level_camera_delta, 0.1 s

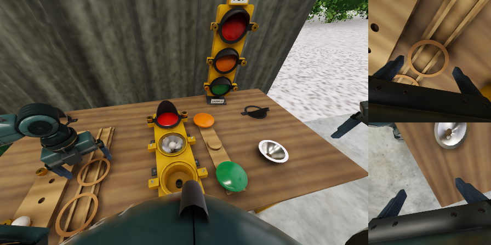R 463 286 183, 0 100 -1, 1 1 100, 110. L -321 398 204, 1 100 0, 82 -1 57, 109. Base. Head 3 44. Camera 1306, 0 69 72, 100 0 0

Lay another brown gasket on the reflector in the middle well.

L500507498500500500500 B500500500 E500500
